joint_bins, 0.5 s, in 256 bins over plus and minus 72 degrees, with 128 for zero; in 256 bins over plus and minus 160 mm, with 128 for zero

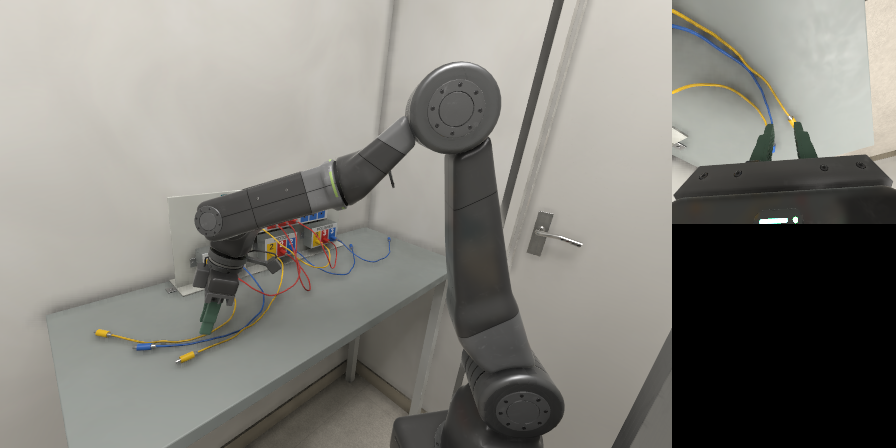R joints -69 30 83 11 53 -35, 280 493 917, -4 30 -95, -99 -16 0, 27. Torso joints 345. Base. Camera -253 387 1298, 92 -23 -31, -22 -97 8

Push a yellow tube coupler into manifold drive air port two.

124 133 127 129 125 125 64 128 128 128 128
